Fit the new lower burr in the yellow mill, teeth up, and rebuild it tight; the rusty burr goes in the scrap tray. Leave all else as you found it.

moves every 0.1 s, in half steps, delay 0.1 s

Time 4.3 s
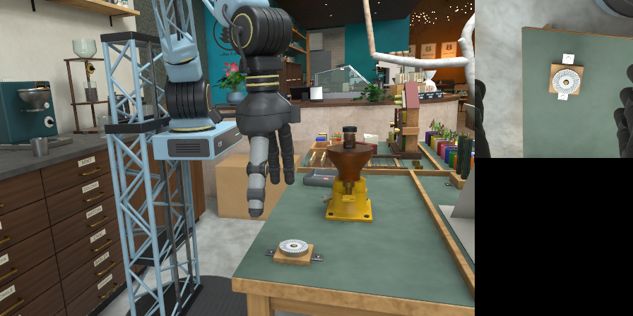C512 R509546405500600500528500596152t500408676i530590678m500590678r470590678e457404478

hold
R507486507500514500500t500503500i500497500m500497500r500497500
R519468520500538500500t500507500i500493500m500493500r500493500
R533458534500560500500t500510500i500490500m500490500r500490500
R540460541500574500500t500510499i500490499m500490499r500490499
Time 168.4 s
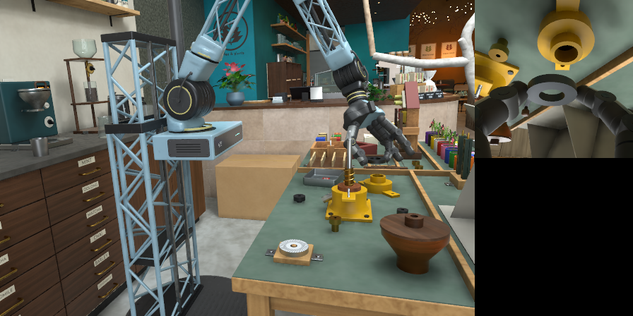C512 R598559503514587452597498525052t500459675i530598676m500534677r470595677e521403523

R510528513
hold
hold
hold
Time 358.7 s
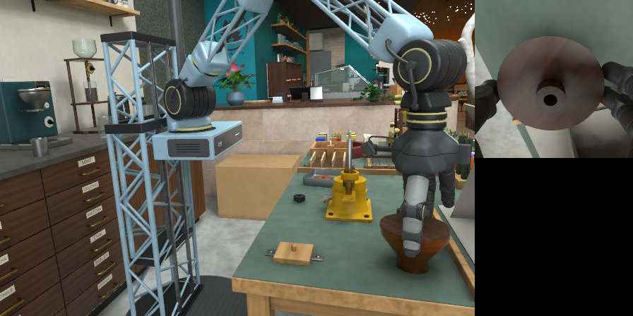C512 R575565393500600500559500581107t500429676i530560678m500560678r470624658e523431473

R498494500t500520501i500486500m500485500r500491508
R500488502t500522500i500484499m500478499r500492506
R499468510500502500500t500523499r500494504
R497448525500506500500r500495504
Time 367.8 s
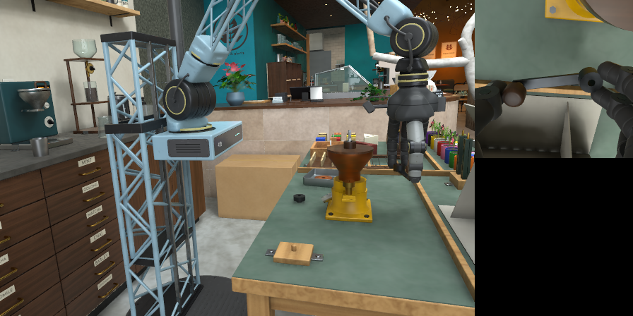C512 R592543444500600499532501595095t500436676i530557678m500554678r470603673e517407503

R426392531500516502500
R408414537500516502500
R401438542502512502500
R414470536502508502500
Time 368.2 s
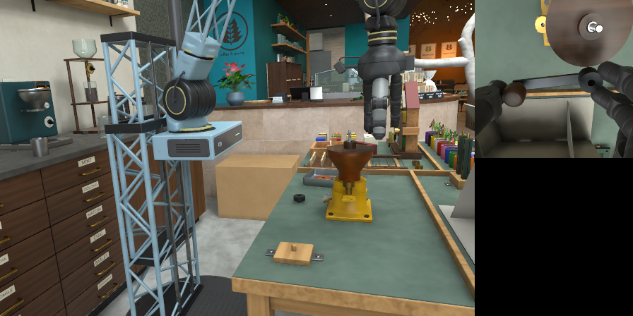C512 R576525450500600499541501591095t500436676i530557678m500554678r470602674e503397513

R437494525502506502500
R467506513
hold
hold
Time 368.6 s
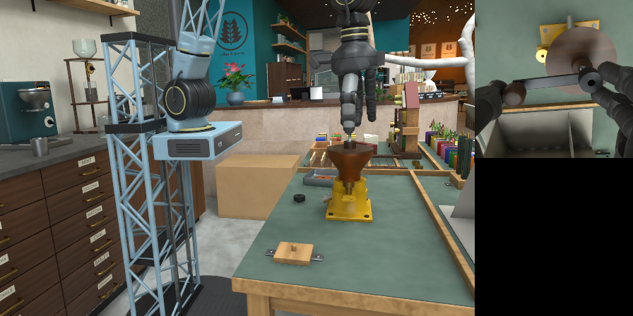C512 R565523455500600500544500590095t500436676i530557678m500554678r470602674e492392520

hold
R502502498500504500500
R502504498500506500500
R502512500
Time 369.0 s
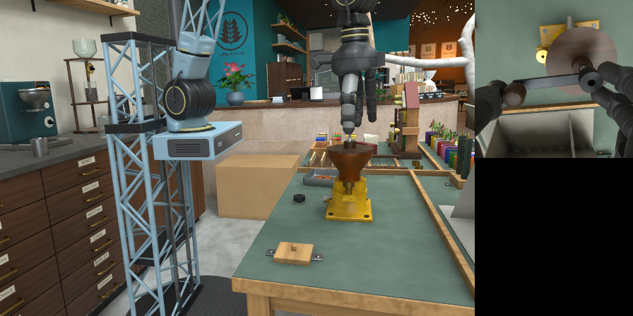C512 R566524454500600500546500589095t500436676i530557678m500554678r470602674e493392519

R500516500
R500512500
hold
hold
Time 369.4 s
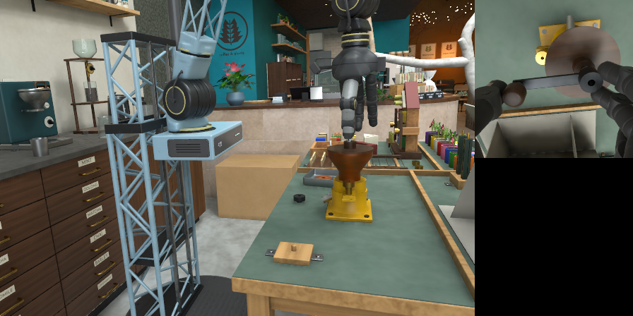C512 R566526454500600500547500588095t500436676i530557678m500554678r470602674e494393518

hold
R500502500
R500504500498502500500
R500512500
R500518500500500500500
R500522500
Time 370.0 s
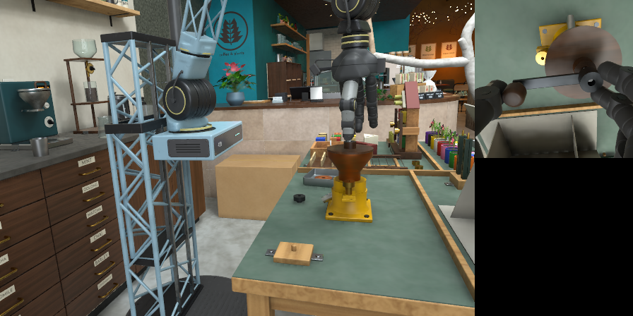C512 R566527454500600499547501588095t500436676i530557678m500554678r470602674e495393518

R500520500
hold
R500504500
hold
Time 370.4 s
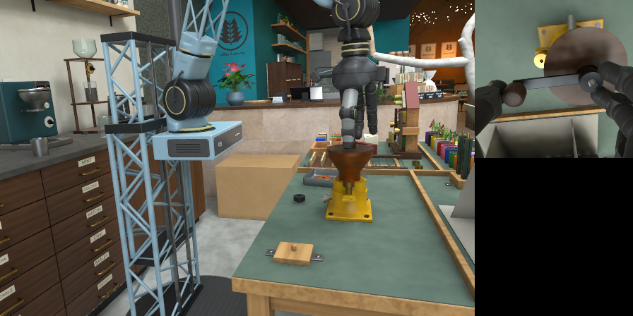C512 R566531454500600500547501588095t500436676i530557678m500554678r470602674e496394517

hold
Rt500510501i500491500m500493500r500505497
Rt500503500i500497500m500498500r500502499
Rt500499500i500501500m500501500r500501500
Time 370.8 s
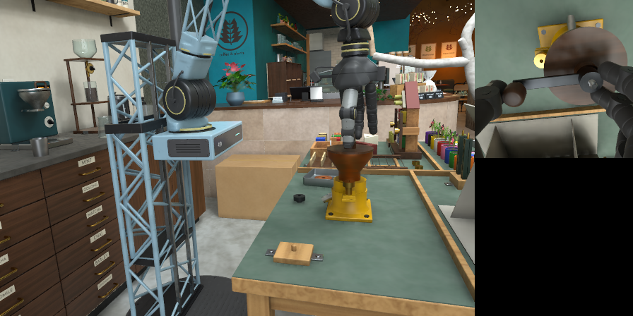C512 R566531454500600500547500588095t500435676i530557678m500554678r470603673e496394517

hold
Ri500501500m500501500
Rt500499500i500501500m500501500r500498501
Rt500498500i500503500m500504500r500503499
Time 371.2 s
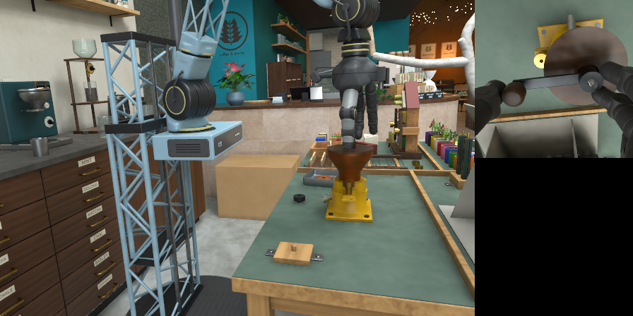C512 R566532454500600500547501588099t500434676i530559678m500556678r470602674e496394517

R500496500t500495500i500507500m500511500r500510494
R500472500t500492500i500510500m500513500r500516489
R497448505i500509500m500511500r500511492
R482442519t500497500r500506495
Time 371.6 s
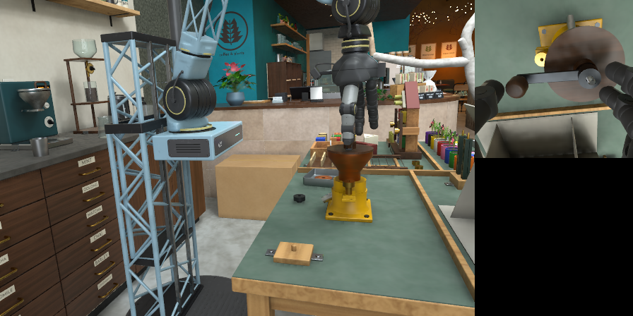C512 R565526455500600499547501588117t500427676i530568678m500568678r470615666e494392519

R474454532r500506495
R479474525r500509493
Rr500508493
hold
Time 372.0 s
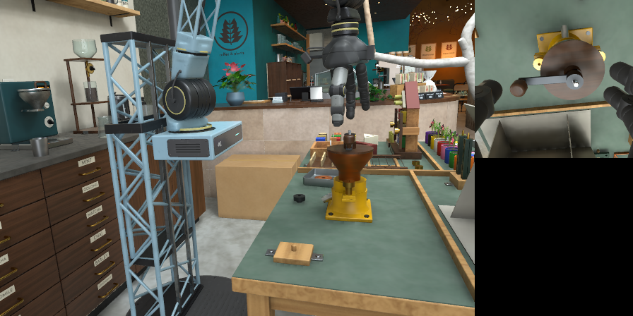C512 R562520459500600499547501588119t500427676i530570678m500570678r470623659e487389524

Rr500502498
Rr500504496
Rt500497501i500503501m500503501r500500499
Rt500490502i500510501m500510501r500490507
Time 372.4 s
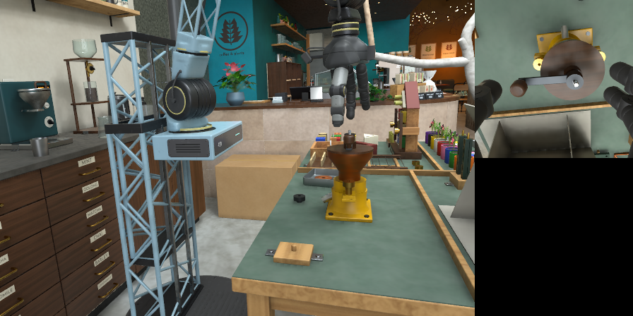C512 R562520459500600499547501588121t500426676i530571678m500571678r470620661e488390524

Rt500484501i500515501m500515501r500478514
Rt500486500r500481511
Rt500491499i500510499m500510499r500483507
Rt500495499
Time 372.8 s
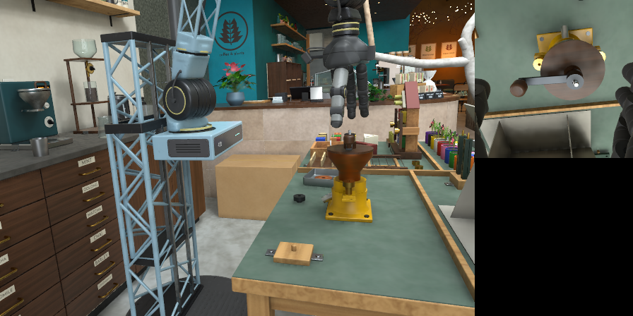C512 R562520459500600499547501588151t500411677i530586679m500586679r470595678e488390524

Rt500497499
Rr500501499
R498502500t500501500i500498500m500499500r500499500
R495510507t500505500i500495500m500495500r500495500
